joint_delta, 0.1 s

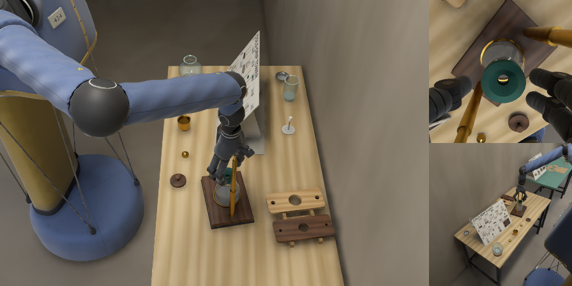R joints 105 37 -124 105 -63 6 -86, 752 -238 173, 0 0 -100, -49 -87 0, 65, tips 0 -45 176, 15 43 178, -15 43 178. Torso joints 732. Base. Camera 915 -1193 1421, -14 64 -75, 97 22 1

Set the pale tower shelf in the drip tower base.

R530493508507481523502501t500500500i500500500m500500500 B500500500
